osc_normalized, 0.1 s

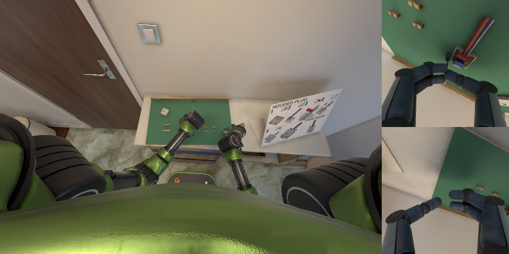R 438 -219 92, 54 0 -84, -42 87 -27, 12, tips 0 -15 129, 12 14 130, -12 14 131. L 500 16 60, 52 -23 -82, -17 91 -37, 0, tips 0 6 129, 12 -6 131, -12 -6 131. Camera 90 3 899, 39 2 -92, 6 -100 0

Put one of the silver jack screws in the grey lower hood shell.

[0.000, 0.000, 0.000, 0.000, 0.000, 0.000, 0.79, 0.000, 0.000, 0.000, 0.000, 0.000, 0.000, 0.000, 0.000, 0.000, -0.005, 0.004, -0.006, 0.050, 0.038, -0.023, 1.00, 0.000, 0.000, 0.000, 0.000, 0.000, 0.000, 0.000, 0.000, 0.000]
